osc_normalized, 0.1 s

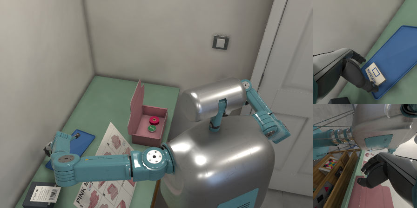R 361 -243 972, 32 55 -77, -72 67 18, 22, tips 15 28 124, 21 66 125, 4 65 125. L 499 566 883, -6 -4 -100, -80 -59 7, 87, tips 15 4 124, 21 -96 127, 4 -101 125. Base. Camera -505 495 2085, 66 -30 -68, -40 -91 1

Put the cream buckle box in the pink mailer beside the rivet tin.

[0.000, 0.000, 0.000, 0.000, 0.000, 0.000, 0.53, 0.000, 0.000, 0.000, 0.000, 0.000, 0.000, 0.000, 0.000, 0.000, -0.003, -0.003, -0.067, 0.000, 0.000, 0.000, -0.69, 0.000, -0.009, -0.001, 0.000, 0.000, 0.000, 0.000, 0.012, 0.000, 0.000, 0.000, 0.000]
